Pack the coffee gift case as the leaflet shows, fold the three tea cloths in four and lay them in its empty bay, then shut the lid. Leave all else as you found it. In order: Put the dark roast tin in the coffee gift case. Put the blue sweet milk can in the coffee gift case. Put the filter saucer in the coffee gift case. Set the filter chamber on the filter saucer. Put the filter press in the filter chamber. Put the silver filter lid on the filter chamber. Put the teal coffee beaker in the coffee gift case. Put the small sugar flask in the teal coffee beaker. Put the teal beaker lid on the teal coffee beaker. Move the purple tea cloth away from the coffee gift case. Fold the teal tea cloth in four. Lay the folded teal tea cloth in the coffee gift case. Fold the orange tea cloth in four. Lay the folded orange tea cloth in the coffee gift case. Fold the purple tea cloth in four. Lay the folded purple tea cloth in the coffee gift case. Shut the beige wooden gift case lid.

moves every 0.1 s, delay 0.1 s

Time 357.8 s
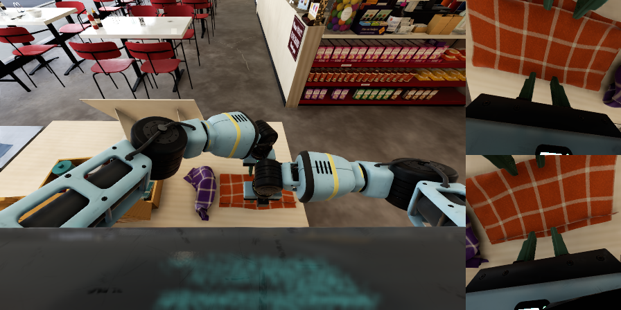C551 R525648316500599514600500500030e600580296 L525648343500600496400500500030e467562306 E500552

R500503500 L500503500
R501504500 L500505500
R501505500 L500506500
R501507501 L501507500501500500500
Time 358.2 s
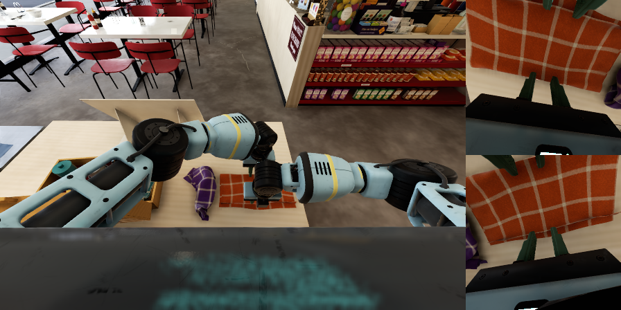C551 R525649316500599514600500500030e600581296 L525650343500600496400500500030e467564305 E500552

R500509500 L501508500
R500509500 L500509500
R500509501 L499509501
R500508501 L500508501
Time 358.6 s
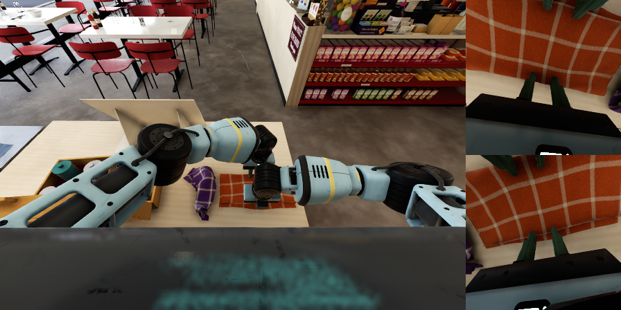C551 R526653316500599514600500500030e600583295 L526653343500600497400500500030e469566304 E500552

R500506500 L500506501
R501504500 L500505500
R501503501 L500504500
hold
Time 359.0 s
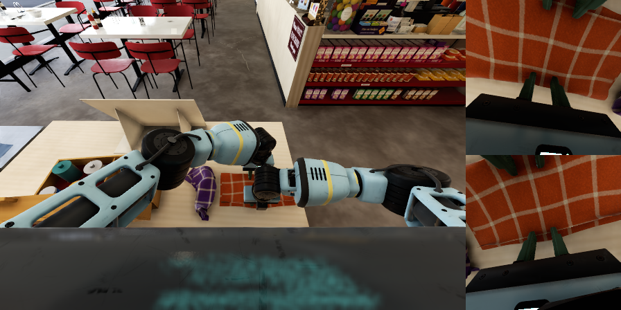C551 R526655316500599514600500500030e600584295 L526655344500600497400500500030e470568303 E500552

R500502500
hold
hold
R500502500500500500493 L500501500500500500493
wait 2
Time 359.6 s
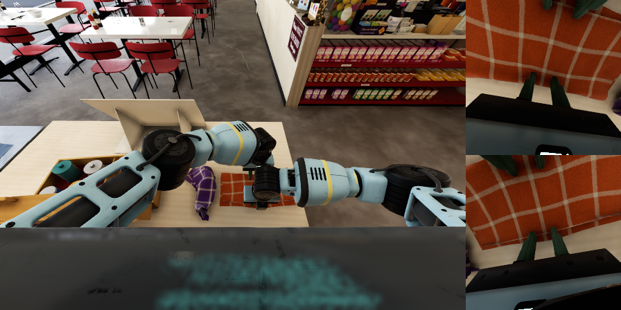C551 R526655316500599514600500500023e600584295 L526655344500600497400500500024e470568303 E500552

hold
R500502500499500500494 L499501500500500500494
hold
R501502500500500500500
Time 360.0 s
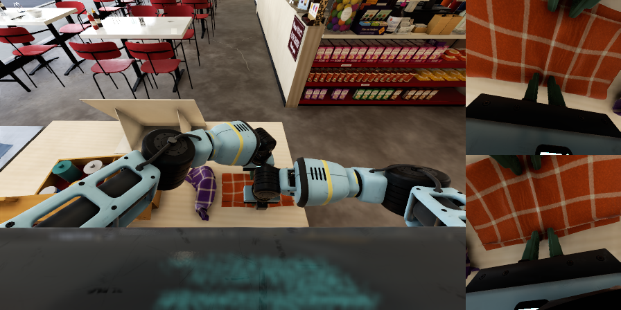C551 R526655316500599514600500500018e599584295 L526655344501600497400501500018e469568303 E500552

hold
R500502500500500500494 L500501500500500501493
hold
hold
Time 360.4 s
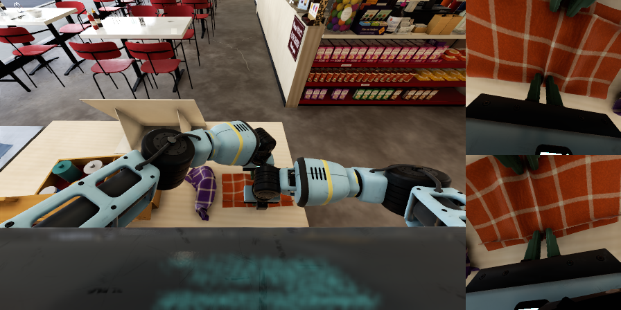C551 R526655316500599514600500501012e600584295 L526655343500600497400500500011e470568303 E500552

hold
R500502500500500500496 L499501500499500500497
L499501500499500500504
L500501500500500500490
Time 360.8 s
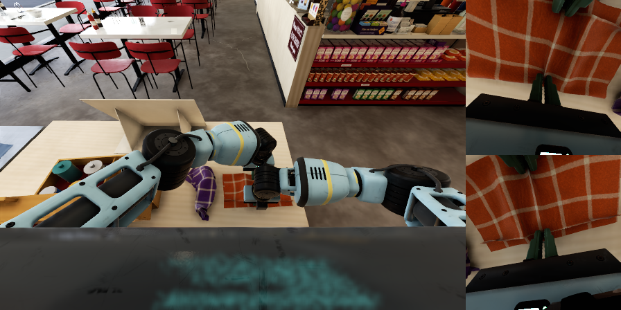C551 R526655316500599514600500501007e600584295 L526655344500600497400500500005e470568303 E500552

hold
R501502500500500500495
hold
hold
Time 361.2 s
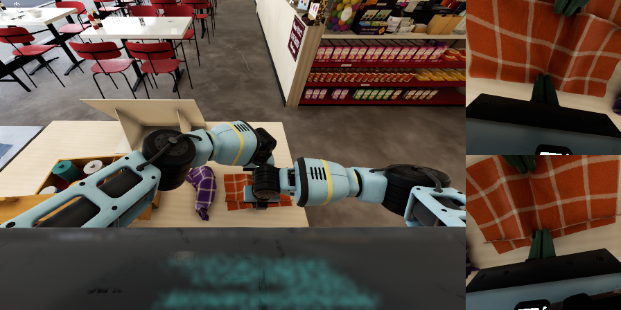C551 R526655316500599514600500501002e600584295 L526655343500600497400500500002e470568303 E500552

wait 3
R500500500 L499499500
R500498500 L499497500
R500494500 L500494501
R500491500 L500491500
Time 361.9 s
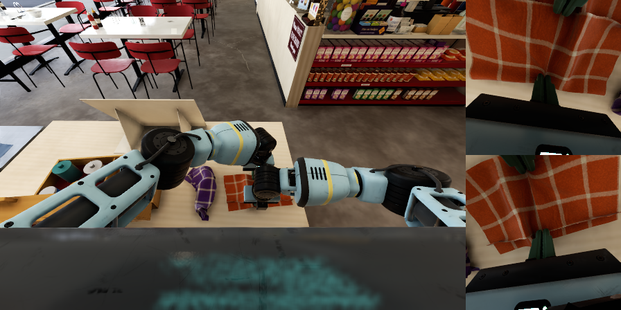C551 R526654316500599514600500501002e600583294 L526654343500600497400500500002e469567304 E500552

R500488499501500500500 L500488500499500500500
R500486499e502492504 L500486500
R500484499e502490505 L500484499499500500500
R500482499 L500481500499499500500
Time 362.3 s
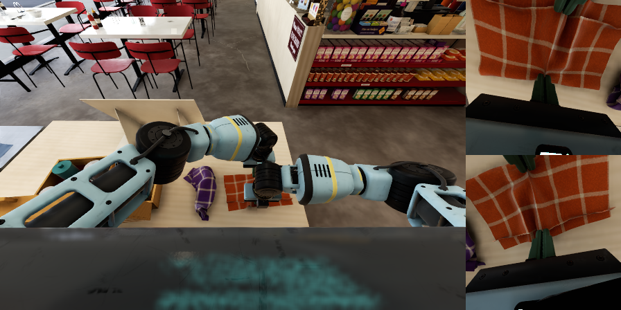C551 R526649316500599515600500501002e601580296 L526649343500600496400500500002e467563306 E500552

R500481499 L500480500
R500482499500500500500 L500481499499500500500
R499481500501500500500 L499481499
R499481499 L500481500499500500500
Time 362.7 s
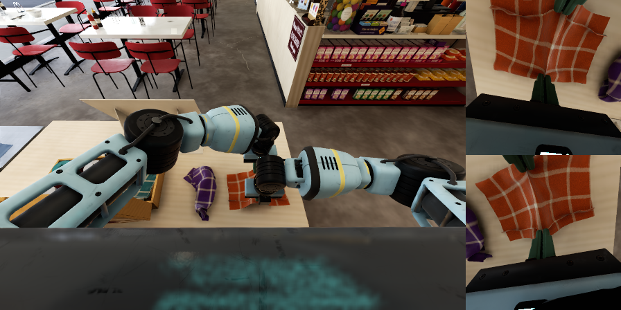C551 R526640315500599515600500500002e602577297 L526640343500600495400500499002e464557308 E500552

R500481499 L500481499
R500481499 L500481499499500500500
R500481499 L499481499
R499481499 L499481500
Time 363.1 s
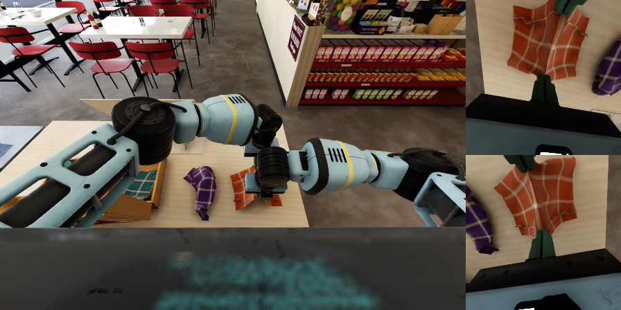C551 R525632315500599516600500501002e602573298 L525631343500600494400500499002e462552309 E500552

R499481500501500500500e500488505 L500481500
R500481499 L500481499499500500500
R500481499 L500481499
R500481499 L500481500
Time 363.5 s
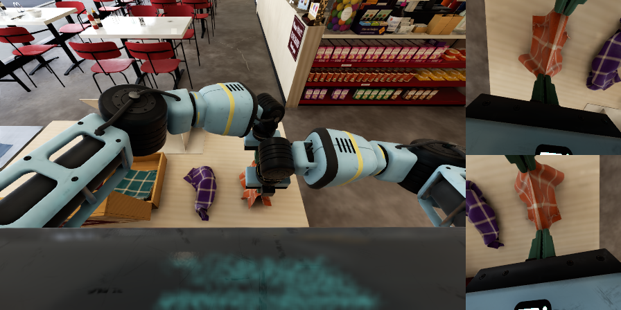C551 R525623315500599517600500501002e602569300 L525623343500600493400500499002e461547310 E500552

R499482500 L499483499
R500485500 L499485499
R500488500 L500488500
R500490499 L500489500
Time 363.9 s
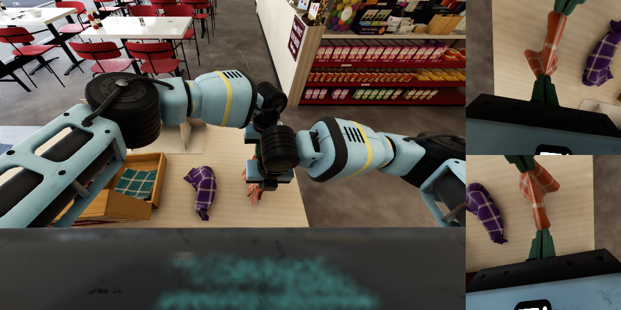C551 R525616315500599517600500500002e602565301 L525616342500600493400500499002e459543310 E500552

R500493499 L500492500499500500500
R499495500 L500495500
R499497500 L500498500
hold
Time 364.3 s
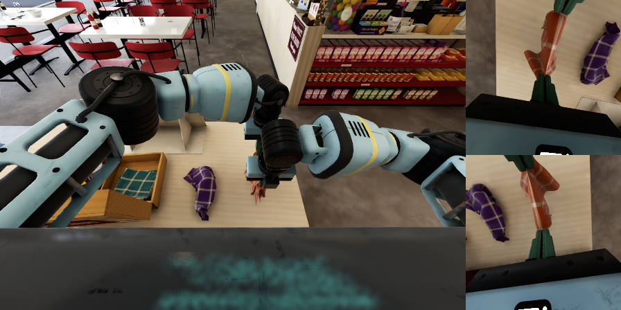C551 R525613314500599517600500500002e602564302 L525612342500600492400500499002e459541310 E500552

R500500500501500500500
hold
hold
hold
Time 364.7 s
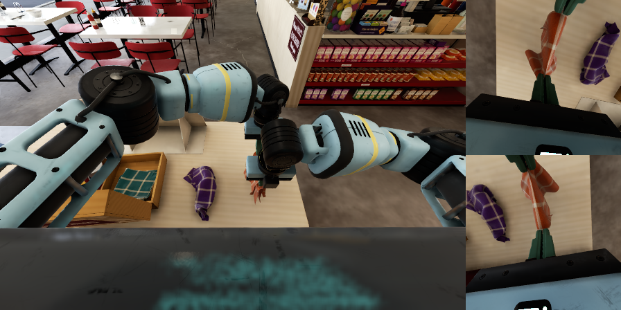C551 R525613314500598518600500500002e602564302 L525612342500600492400500499002e459541310 E500552

hold
hold
hold
hold
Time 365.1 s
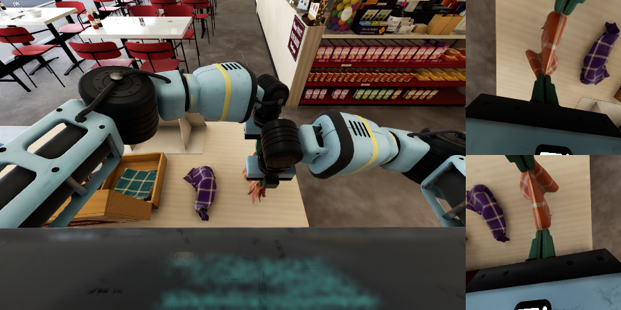C551 R525613314500598518600500500002e602564302 L525612342500600492400500499002e459541310 E500552

hold
hold
hold
hold
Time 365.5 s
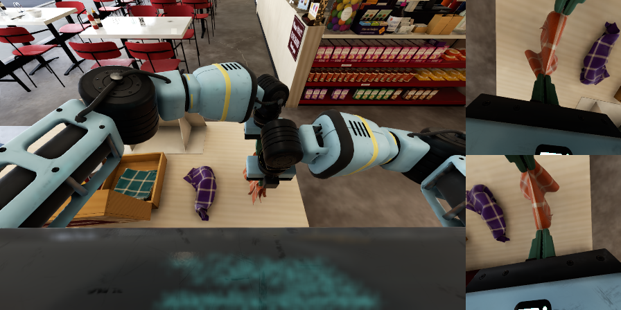C551 R525613314500598518600500500002e602564302 L525612342500600492400500499002e459541310 E500552

hold
hold
hold
hold
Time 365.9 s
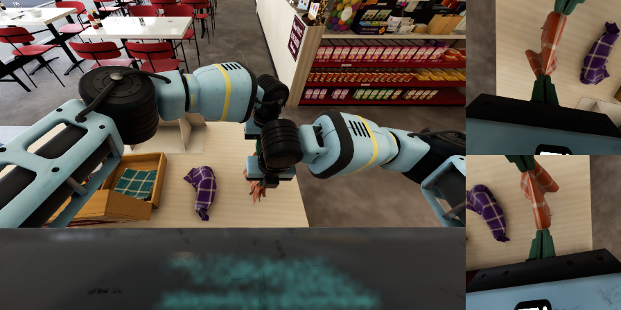C551 R525613314500598518600500500002e602564302 L525612342500600492400500499002e459541310 E500552

hold
hold
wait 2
R500499500500498500500 L498499500500499500500
R499498501500496500500 L496499500500497500500
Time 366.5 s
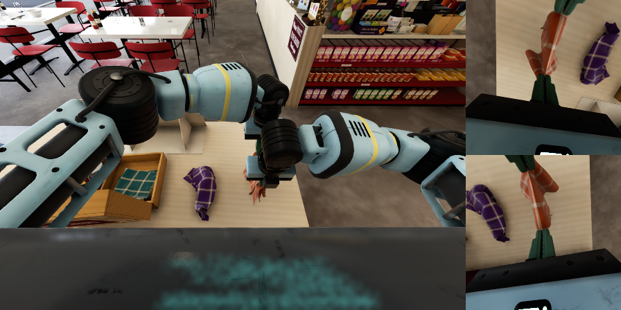C551 R525613314500598518600500501002e602564302 L525612342500600492400500499002e459541310 E500552

R498498502500494500500 L493498500500494500500
R497497502500493500500 L491497499500492500500
R497496502500491500500 L489496499500490500500e486490502
R497496503500489500500 L486495499500489500500e484489502
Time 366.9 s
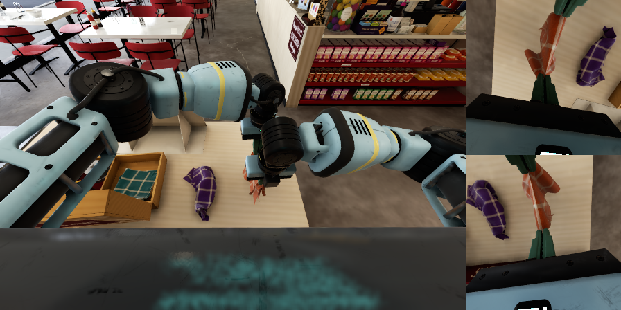C551 R524611315498598518599500510002e602563302 L522611342501600493401500489002e454539311 E500552

R496495503500487500500 L484495498500487500500
R496494504500485500500 L483494498500486500500
R495495504499485500500 L483495498500486500500
R496494504500485500500 L483494499500485500500
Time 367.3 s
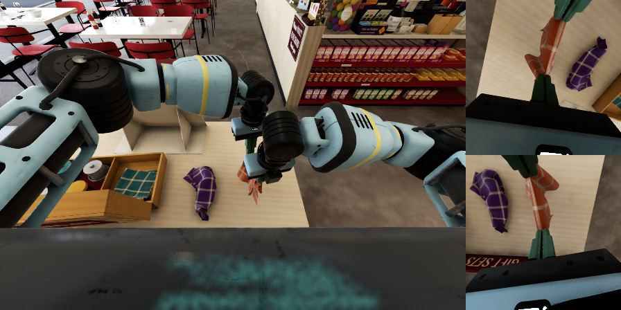C551 R522609317495598517595500531002e602561303 L515609341502600493405500470002e446535312 E500552

R496494503500485500500e500492501 L483494499500485500500
R496495503500486500500e500492501 L483495499499486500500
R495494504500486500500 L483494498500486500500
R495495504500485500500 L483495498500485500500
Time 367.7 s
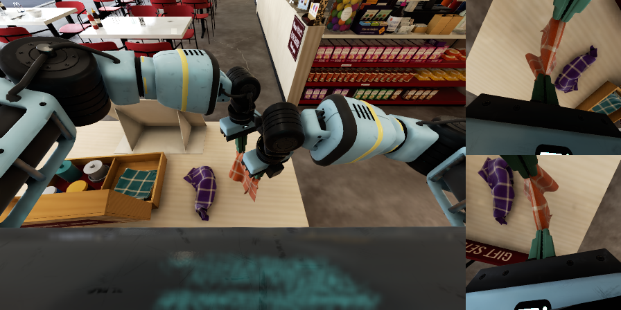C551 R521607319492599515586500551002e602558304 L507607341504600494414500449002e437532312 E500552

R495494504500485501500 L483494499500485500500
R494495504500485501500 L483495498500486500500
R492496506500486500500 L482496498500486500500
R490496507500486500500 L480497498499486500500
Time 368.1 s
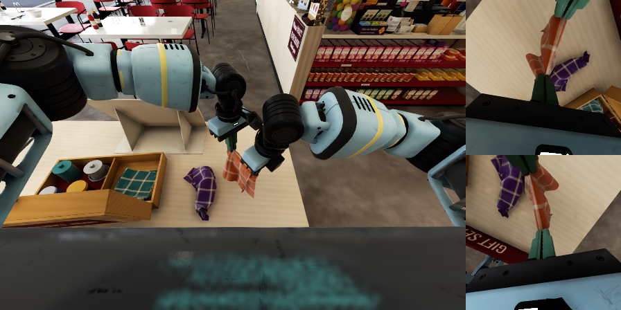C551 R518605320488598513572500569002e600557304 L500604340505600495427500431002e429528311 E500552

R487497509500485500500 L480497498500486500500
R486498510500485500500 L480497498500487500500
R485498510500485500500 L480498498500487500500
R485498510500486500500 L480499497500487500500
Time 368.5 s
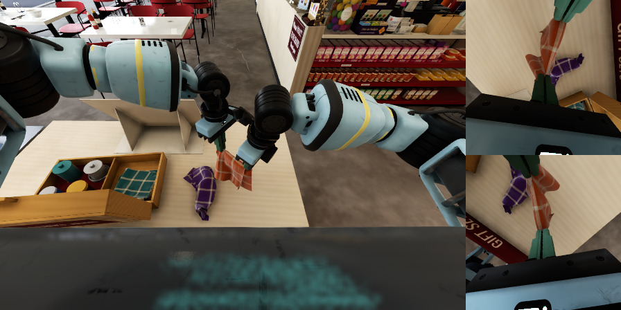C551 R512604324486599509555500583002e595556307 L491603339506600496443500418002e421526309 E500552

R485498510500486500500 L479499497500487500500
R484498510500485500500 L479498498500486500500
R484498510501485501500 L480498498500486500500
R485498510501486501500 L480498498500487500500
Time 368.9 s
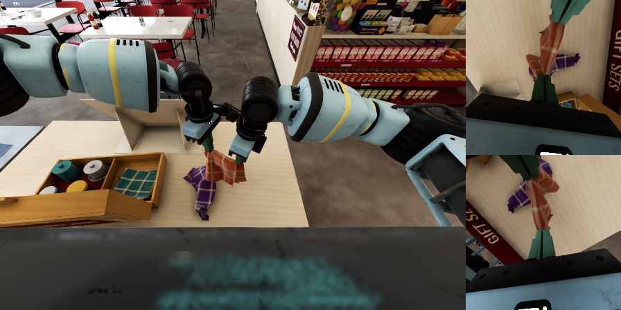C551 R505603329484599505532500595002e588556309 L481602338506600498464500407002e412524305 E500552

R485498510500486500500e484494505 L480499497499487500500
R485498510500485500500 L479499497499487500500
R486499509500486500500 L480499498500488500500
R487499508500488500500 L483498498500489500500
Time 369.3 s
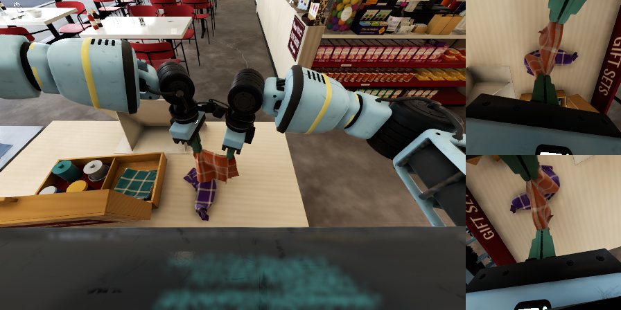C551 R499602333483599502514500599002e581554311 L473602337507600498480500402002e404523302 E500552

R489499507501490500500 L487498498500490500500
R491499506501492500500 L489499499500492500500
R494499505500494500500 L491500499500494500500e495495496
R496499504500495500500 L493500499500496500500e497495497
